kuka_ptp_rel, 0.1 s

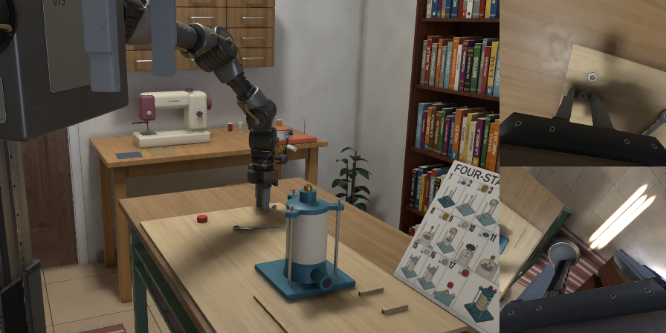R joints -19 135 28 111 -73 39 137, 425 -435 536, 0 0 -100, 0 -100 0, 110. L joints 59 71 -121 62 -30 15 -48, 307 706 24, 0 0 -100, 63 -78 0, 30. Torso joints 932. Base. Camera 622 -880 579, -21 94 -26, 98 22 0

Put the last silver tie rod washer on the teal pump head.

L: PTP_REL {A1 -0.01, A2 -0.04, A3 -0.01, A4 -0.06, A5 0.00, A6 0.04, A7 0.00}
L: GRIP(16.6)
